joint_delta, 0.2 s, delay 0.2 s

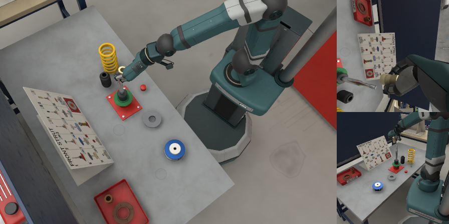R joints 38 -2 122 9 -54, 455 -331 369, 3 -64 -77, 100 4 0, 24, tips 15 26 124, 21 65 126, 4 64 125. Torso joints 576. Base. Camera 825 138 1372, -33 -21 -92, -64 77 6

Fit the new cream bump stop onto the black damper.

R540547479470497485t501514497i499489497m500495498 B500500500
